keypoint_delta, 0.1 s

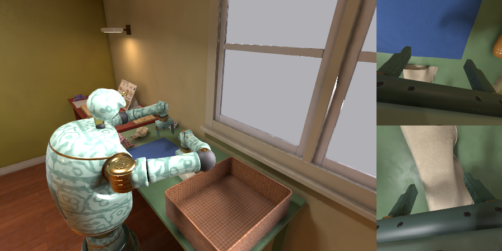R -29 729 1008, -10 97 23, 79 -6 61, 87. L -158 664 1253, 7 100 6, 84 -9 54, 99. Base. Camera 819, 0 43 90, 100 0 0

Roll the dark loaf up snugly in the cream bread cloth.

R497501495484499484509503503 L500500500 B500500500
